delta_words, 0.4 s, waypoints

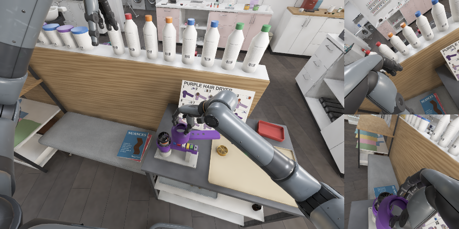R 36 494 369, -25 96 -15, -63 -5 77, 44, tips 17 13 124, 26 72 125, 6 74 124, -14 43 57. L -198 154 456, 0 100 0, -10 0 -99, 96, tips 17 13 122, 29 -106 123, 6 -107 125, -18 -107 121. Base. Camera 1625, 0 75 66, 100 0 0

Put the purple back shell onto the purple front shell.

R left 73 down 29 away 26 tipaway 1 cw 14 close 17t502522497i499488497m500490497r500499501 L right 0 tipaway 0 B500500500
